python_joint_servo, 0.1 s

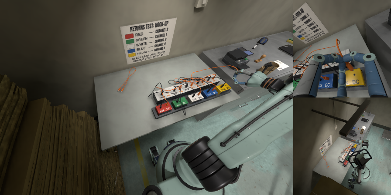R joints 79 48 84 82 81 15, 319 -532 1030, 92 17 -35, -19 -58 -79, 0, tips 0 -2 132, 8 5 132, -8 4 132. Torso joints 268. Base. Camera 39 188 1503, 51 -17 -85, -31 -95 0
arm.servo_j([1.375, 0.833, 1.468, 1.424, 1.413, 0.264])
arm.gripper.move(0.000)
arm.move_thumb(0.000, -0.002, 0.132)
arm.move_index(0.008, 0.005, 0.132)
arm.move_middle(-0.008, 0.004, 0.132)
torso.move(0.268)
base.move(0.000, 0.000, 0.000)

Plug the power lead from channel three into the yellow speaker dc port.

arm.servo_j([1.371, 0.866, 1.472, 1.442, 1.408, 0.265])
arm.move_thumb(0.000, 0.007, 0.125)
arm.move_index(-0.002, -0.002, 0.122)
arm.move_middle(0.006, -0.004, 0.121)
